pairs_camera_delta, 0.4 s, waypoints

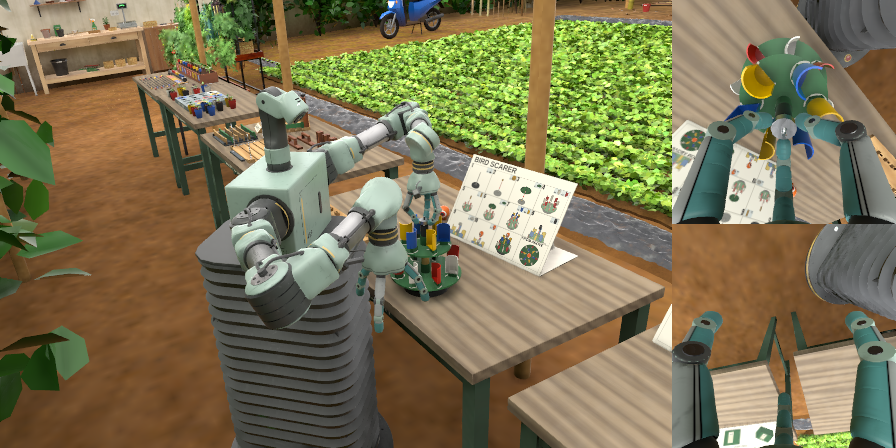R 109 166 1201, 10 90 42, 29 -43 86, 142, tips 0 -82 147, 71 41 147, -71 41 147. L 259 -16 1680, 9 90 42, -98 15 -12, 30, tips 0 23 146, 21 -12 147, -18 -11 146. Base. Camera 942, -9 -90 -42

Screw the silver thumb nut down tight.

R: position x=+0 y=+0 z=+0 | L: position x=-2 y=-1 z=+1 rotation rx=-5.0 ry=-52.1 rz=-24.2 grip=+4 thumb thumb_x=+0 thumb_y=+1 thumb_z=+1 index index_x=+1 index_y=-1 index_z=+0 middle middle_x=-3 middle_y=-1 middle_z=+1 | base forward=+0 left=+0 turn_left=+0.0
